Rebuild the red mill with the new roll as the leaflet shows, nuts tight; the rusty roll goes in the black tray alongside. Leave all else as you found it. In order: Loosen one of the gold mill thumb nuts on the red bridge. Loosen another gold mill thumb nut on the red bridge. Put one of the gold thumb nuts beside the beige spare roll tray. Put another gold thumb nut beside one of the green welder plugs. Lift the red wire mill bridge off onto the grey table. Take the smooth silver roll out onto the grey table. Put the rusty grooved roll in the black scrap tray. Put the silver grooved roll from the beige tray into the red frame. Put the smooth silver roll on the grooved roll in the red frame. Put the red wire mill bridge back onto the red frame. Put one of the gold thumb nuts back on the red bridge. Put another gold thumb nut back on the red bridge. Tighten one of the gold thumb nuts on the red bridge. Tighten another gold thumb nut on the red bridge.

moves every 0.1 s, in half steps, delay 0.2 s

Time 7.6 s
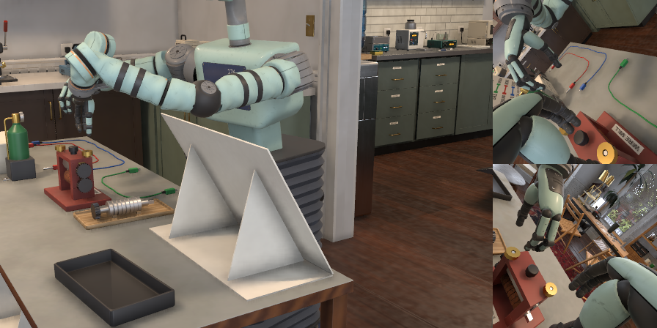C515 R385572667499599486441489420046t513510605i518569606m503568605e373562756 L398579634500600500545500411046t513490604i517431606m504432605e471558624

R481524466508536498500 L494516500
R480528464508536498500 L494514500
R478532462508534498500 L496512499
R477536458507532496500 L496510499
R477538460507530496500 L494508500
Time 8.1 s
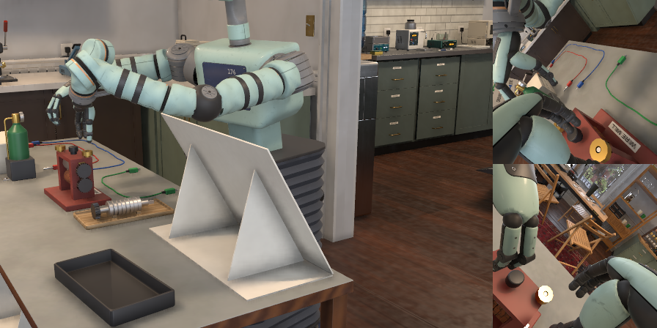C515 R380578658498600495417496445046t513510605i518569606m503568605e373559740 L398583634500600500545500411046t513490604i517431606m504432605e472561624

R486524477504518499500
R494508493
L496500501
hold
L496502499
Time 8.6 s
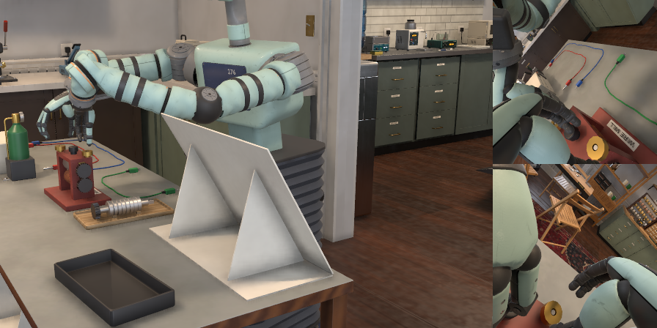C515 R376585650500600500407500463046t513510605i518569606m503568605e376558730 L398585634500600500545500411046t513490604i517431606m504432605e472562624

hold
R495504497
R491506498
R491506498
hold
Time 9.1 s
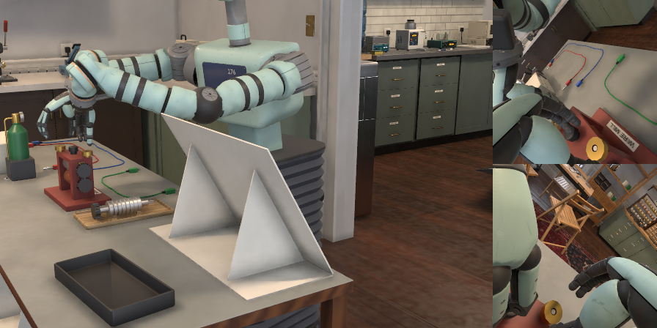C515 R376585650500600500407500463046t513510605i518569606m503568605e376558730 L398585634500600500545500411046t513490604i517431606m504432605e472562624

hold
R498514501t500503500i500498500m500498500 L496514499499504498500t500497500i500502500m500502500
R501526502500502500500t500506500i500495500m500495500 L496528499499508498500t500494500i500505500m500505500
R499528502 L494530500m500505500
R496524501t500501500i500499500m500500501 L494524500t500499500i500501500m500501500
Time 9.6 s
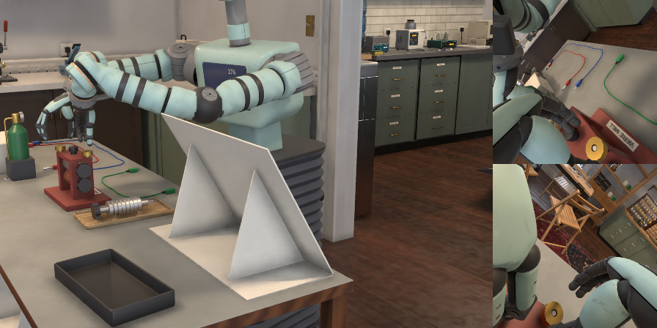C515 R376586650500600500407500463045t513510605i518568606m503568605e377559730 L398586634500600500544500410046t513490604i517432606m504432605e472562625

R498522499t501514497i500490498m500496499 L496520499t501486498i500510498m500505499
R498520499t500502500i500498500m500498500 L496518499t500499500i500502500m500502500
R496512501t501514497i500490498m500494498 L496512499t501488498i500510498m500505499
Rt499496501i500503501m500500501 Lt499504500i500497500m500499500
Rt499495500m500501500 L494502500
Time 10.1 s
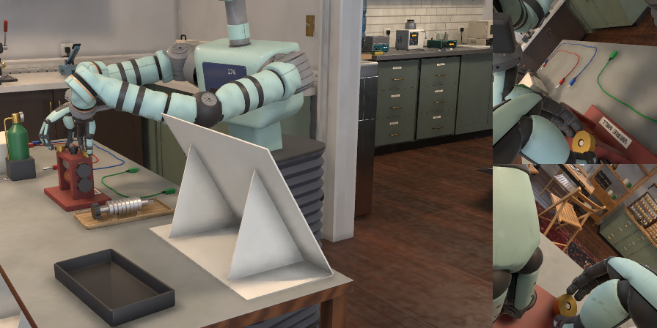C515 R376592650499600500407499463028t513520604i518559605m503562605e377563730 L398592634501600500542500409028t513480604i517441605m504439605e472565626

Rt499493501i500505501 Lt499506501
Rt499497500i500502500 Lt500503501
Lt500501500
Rt500501500 L493502498
L489504499t500499500
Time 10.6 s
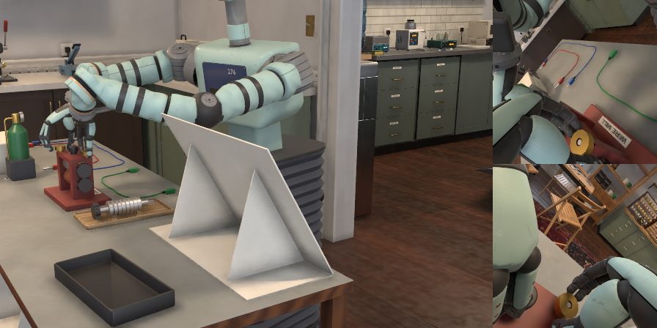C515 R376593650499600500407500463035t513515605i518563606m503562605e377563731 L398593634501600500542500409034t512484605i517438605m504438605e472566626

L487504499
hold
hold
Lm499499501
hold
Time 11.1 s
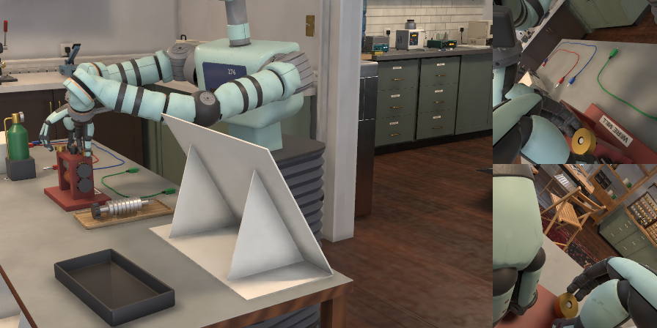C515 R376593650499600500407499463034t512516605i518562606m503562605e377563731 L397593634501600500542500409033t513483605i517438605m504438605e471565627

Rt500503500i500496500m500498501 Lt500497500i500502501m499502501
R496502501499498498500t500505500i500494500m500492501 L496500499500498500500t500494500i500507500m500505500
R496502501499496498500t500505500i500494500m500495500 L498500499501496502500i500505500m500506500
R496502499500492500500t500505500i500494500m500494500 L498500499501492502500t500495500i500506500m500506500
R496502499500484500500t500501500i500498500m500499500 L498500499500484500500t501495499i500503499m500502499
R496502501502450499500t501511497i500492497m500496498 L496502499499450498500t502485496i500510497m500503498
R496502501501412498500t502522493i499486495m500494497 L496502499499412498500t503475491i500516494m500506497
